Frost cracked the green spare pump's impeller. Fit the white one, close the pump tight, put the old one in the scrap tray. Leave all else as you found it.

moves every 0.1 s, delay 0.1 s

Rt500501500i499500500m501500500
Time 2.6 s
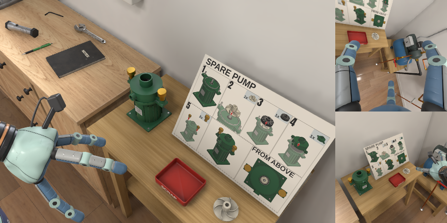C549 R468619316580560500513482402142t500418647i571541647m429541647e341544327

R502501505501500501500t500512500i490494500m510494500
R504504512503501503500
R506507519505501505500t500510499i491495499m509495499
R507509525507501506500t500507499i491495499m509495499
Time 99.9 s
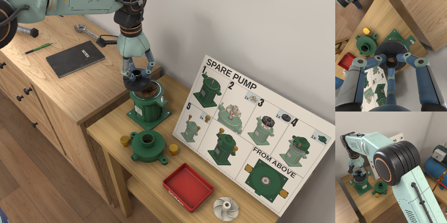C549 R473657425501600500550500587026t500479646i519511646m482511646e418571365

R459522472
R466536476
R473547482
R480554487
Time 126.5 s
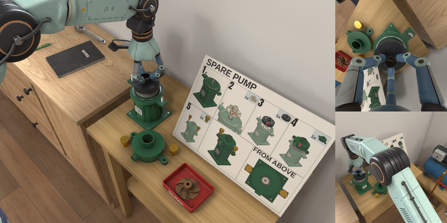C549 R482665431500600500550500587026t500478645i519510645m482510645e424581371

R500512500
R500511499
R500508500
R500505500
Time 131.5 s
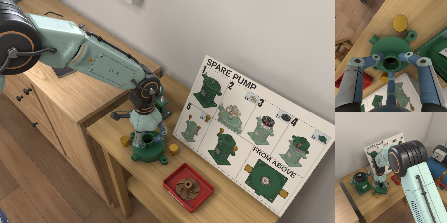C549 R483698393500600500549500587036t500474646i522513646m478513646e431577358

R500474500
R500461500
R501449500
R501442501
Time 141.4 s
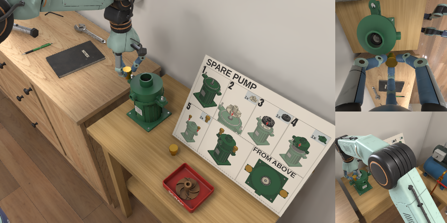C549 R468658435500600499405499470023t500481646i517511646m483510646e416573370

R502515517501480500500
R501512506501491500500
R500506500
hold
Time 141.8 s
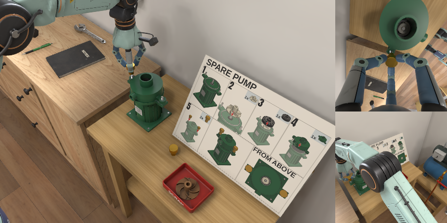C549 R469664444499600499420499440023t500481646i517511646m483510646e418582377

hold
hold
R501500500
R501501500
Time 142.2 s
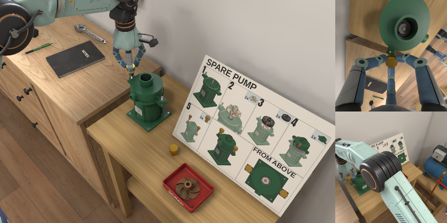C549 R469665444500600500420500440023t500481646i517511646m483510646e418582377

R500502500
R500503501
R500504501
R500505500
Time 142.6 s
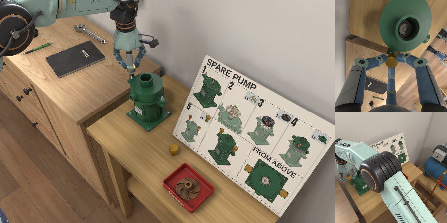C549 R469666444500600500420500440023t500481646i517511646m483510646e419582377

R500505500
R500504500500503499500
R500502500500522499500
R500501500500542500500i476485485m524483484
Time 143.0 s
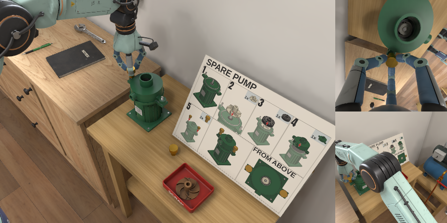C549 R469667444500600500417500444023t500481646i518511646m483511646e419583377

R500501500500553500500
R500501500500558500500
R500501500500559500500
R500501500499560500500
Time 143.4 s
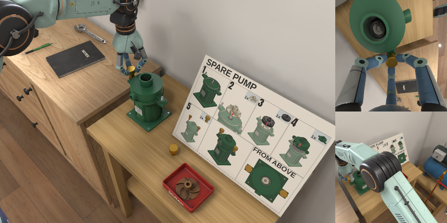C549 R469667444500600501402500521023t500481646i518510646m483510646e419582377

R500501501499560500500
R500501501500559500500
R500501501500560500500
R500501501500560500500
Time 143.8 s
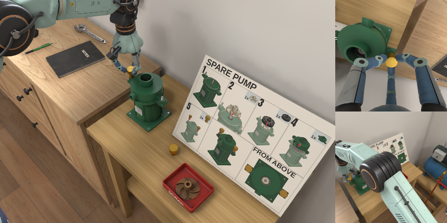C549 R469667443500600500455500589023t500481646i518510646m483510646e419582377

R500501501499560499500
R500501501499560499500
R500501501500560500500
R501501501501560500500
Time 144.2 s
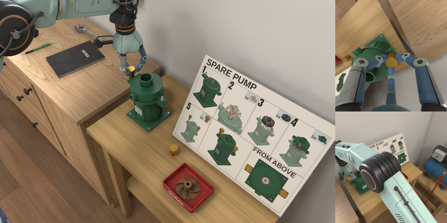C549 R469668443500600499542501591023t500481646i518510645m483510646e418582377

R501501501500559499500
R501501501500559499500
R501501501500559500500
R501501501500560500500
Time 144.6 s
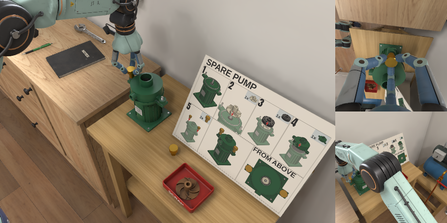C549 R469668444500600500597500525023t500480646i517510645m483509646e419582377

R501501501500560499500
R501501501499560499500
R501501501499559499500
R501501501500559499500
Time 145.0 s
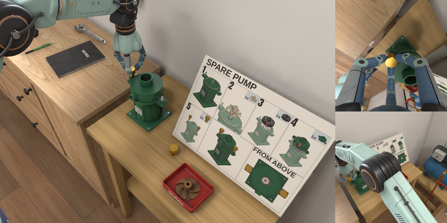C549 R469668444500600500580500441023t500480646i517510645m483510646e419583377

R501501500500557499500
R501501500500551500500
R501501500500531500500
R501501500500511500500
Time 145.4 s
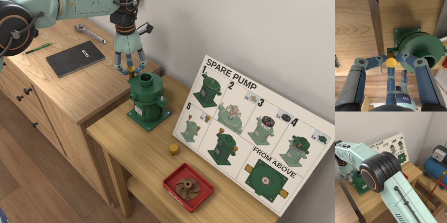C549 R469668444500600500516500401023t500481646i517510645m483510646e419582377

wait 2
Rt500516492i482489490m519488489
R501500500t500506498i494496497m507496497
Rt500499500i501500500m499500500
Rt500497500i503501500m498501500
Rt500495500i504502500m496502500
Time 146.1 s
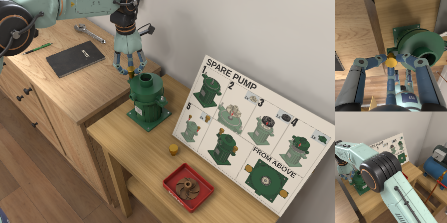C549 R469667444500600500512500401027t500479647i518511646m481511647e419582377

Rt500495500i505503501m496503500
Ri503502501
R500500501500489500500
R500500501500468500500
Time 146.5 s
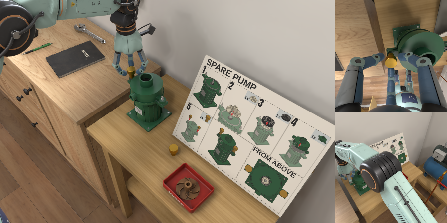C549 R469668444500600500514500401037t500474647i523513646m477513647e419582377

R500500500500451500500
R500499500500444500500
R500499500500441500500
R500500500501440501500
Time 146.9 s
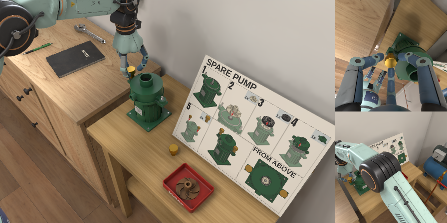C549 R469667444500600500576500435037t500473647i523513647m476514647e419583377

R500500500501441501500
R500500500500441500500
R499500500500440500500
R499500500500440501500
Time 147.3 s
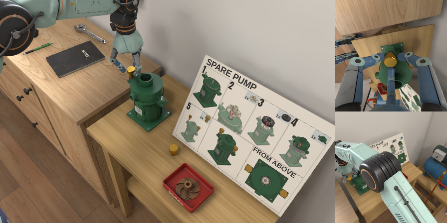C549 R469667444500600500598500519037t500473647i523513647m476514647e419582377

R500500500500441501500
R501500500500441500500
R500500500500441500500
R500500500500441501500
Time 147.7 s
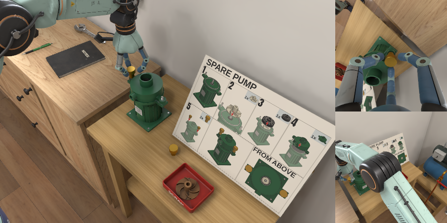C549 R469667444500600500547500588037t500473647i523513647m476514647e419582377

R500500500500440501500
R500500500501440500500
R500500500501441500500
R500500500500441500500
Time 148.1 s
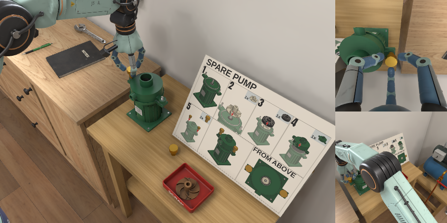C549 R469667444500600501461500592037t500473647i523513647m476514647e419582377

R500500500500441500500
R500500500500441501500
R500500500500441500500
R500500500500440500500
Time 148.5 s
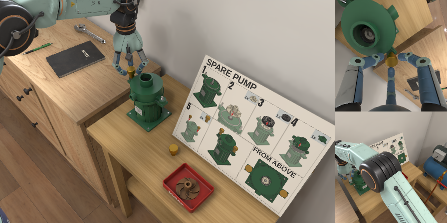C549 R469667444500600500404500527037t500473647i523513647m476514647e419582377

R500499500500442500500
R500500500500445501500
R500501500501459500500t500505500i496497500m505497500
R500501500501481500500
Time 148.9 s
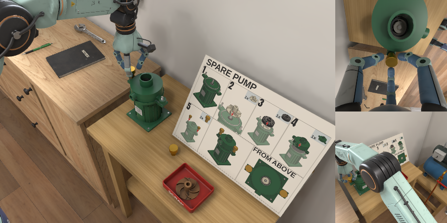C549 R469667444500600500415500448037t500473647i523513647m476514647e419583377

R500500500500495500500t500506500i496497500m505497500
R500500500t500501500i499500500m501499500
Rt500505498i492496497m507496497
Rt500511494i484491491m516491491
Rt500514493i481489489m519489489
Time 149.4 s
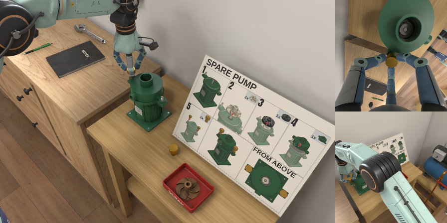C549 R469668444500600500420500439027t500479647i519511647m481511647e419582377

Ri481490489
R500499500500512500500
R500499500500533500500
R500499500500549500500
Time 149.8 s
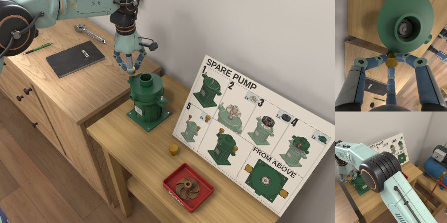C549 R469668444500600500416500445024t500481645i518510646m482510646e419583377

R500499500500556499500t500513494i480490489m519489489
R500499500499559499500t500516492i477488487m522488487
R500499500499559500500t500517491i475487485m524486485
R500499501500560500500t500518491
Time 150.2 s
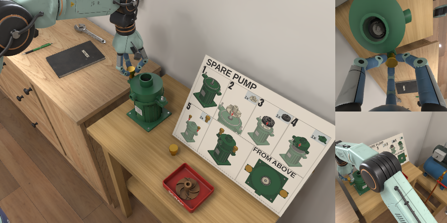C549 R469668444500600500402500521023t500481645i518509646m483510646e419582377

R500499501500559499500i474488484
R500499500500560499500
R500499501500560500500
R500499501500560500500
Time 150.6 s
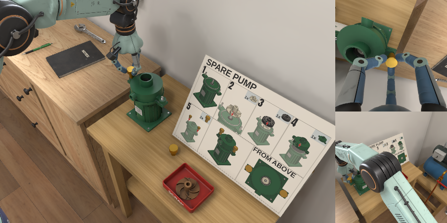C549 R469668443500600500455500589023t500481645i519509646m483510646e418582377

R500499501500560500500
R500499501500559500500
R501499501500559499500
R501499501500559499500
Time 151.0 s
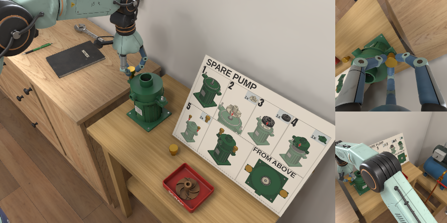C549 R469668443500600500541500591023t500481646i518509646m483509646e419582377

R501499501500560500500
R501499501500559500500
R501499501499560499500
R501499501499560499500
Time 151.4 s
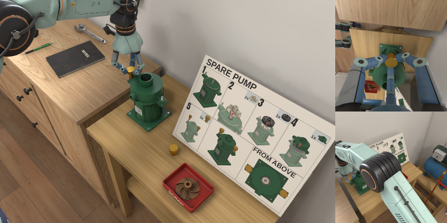C549 R469668444500600500597500525023t500481646i518509646m483509646e419582377

R501499501500559499500
R501499500500559499500
R501499500500559499500
R501499500500558499500
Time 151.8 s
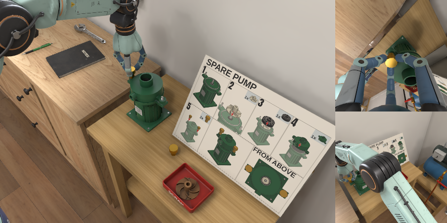C549 R469668444500600500580500441023t500481646i517509645m482509646e419583377

R501499500500556499500
R501499500500541500500t500510496i487494494m513493494
R501498500500520500500t500499500i500499500m501500500
Rt500498500i502501500m498501500
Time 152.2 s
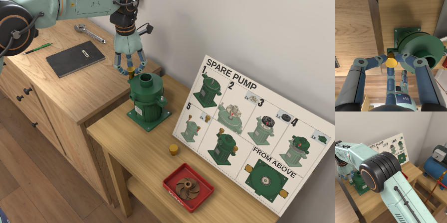C549 R469668444500600500516500401023t500481646i518510646m482509646e419582377

Rt500496500i503502500m497502500
Rm498501499
Ri502501500
Rt500499500m499501500
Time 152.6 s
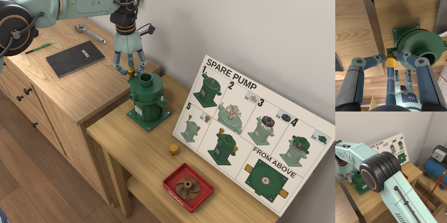C549 R469667444500600500511500401031t500477646i520511646m479511646e419582377

R500500500500488500500t500498500i502501500
R500500500500467500500m499502500
R500500500500452500500i501501500
R500500500500444501500t500499500m499501500
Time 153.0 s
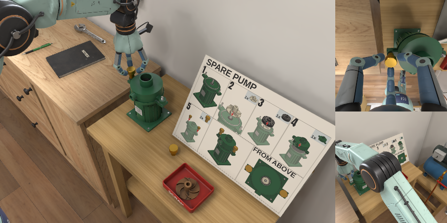C549 R469667444500600500533500406034t500475646i522512646m478512646e419582377

R500500500500441501500i501501501
R500500500501441500500t500499501
R500500500501441500500
R500500500500441501500
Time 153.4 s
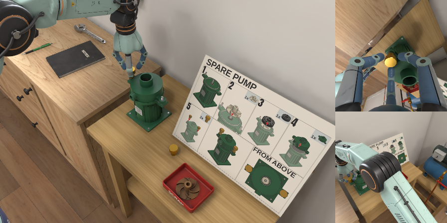C549 R469668444500600500593500464037t500474646i523513647m477513646e419582377

R500501500500440501500
R500500500500441500500
R500499500500440500500
R499500500500440501500
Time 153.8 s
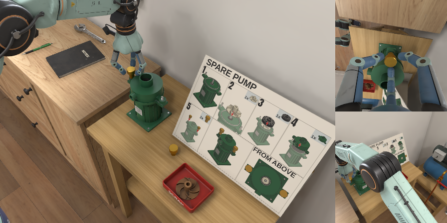C549 R469668444500600500587500550037t500473647i524513647m477513646e419582377

R500501500500441501500
R500500500500440500500
R500500500501440500500
R500500500500441501500
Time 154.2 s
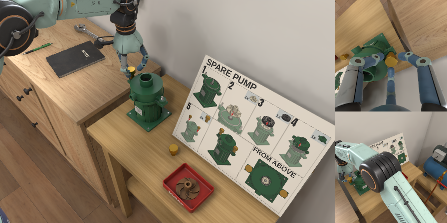C549 R469668444500600500515500599037t500473647i524513647m477513646e419582377

R500500500500441501500
R500500500500441500500
R500500500501441500500
R500500500500441500500
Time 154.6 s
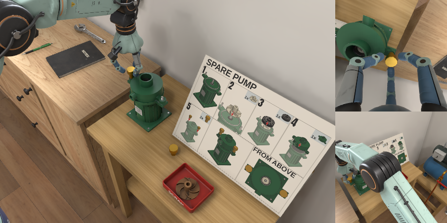C549 R469668444500600500433500574037t500473647i524513647m477513646e419582377

R500500500500441500500
R500500500500441501500
R500500500500442501500
R500501500501444500500
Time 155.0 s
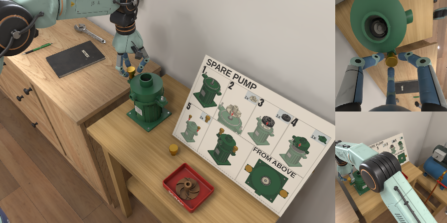C549 R469668444500600500400500495037t500473647i524513647m477513646e419583377

R500501500501458500500t500506500i495497500m504498501
R500500500500480500500
Rt500506499i495497499m504498500
Rt500502499i498499499m502499499
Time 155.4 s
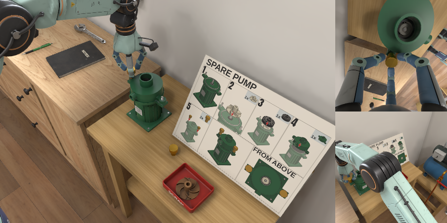C549 R469668444500600500420500440030t500478647i520511647m479512647e419583377

Rt500507497i491495496m509495496
Rt500514494i482490491m517490491
Rt500518491i477487486m523487486
hold
R500499500500512500500t500514493i481489489m519490489
R500499500500533500500t500513494i482490490m518490490
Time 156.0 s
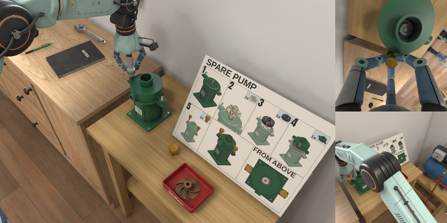C549 R469668444500600500420500439023t500481646i518510646m482510646e419583377

R500499500500549500500i481490490
R500499500500556500500t500514494i479490489m519489490
R500499500500558499500t500516492i477489487m521487488
R500499500499560499500t500518490i474487484m523486485
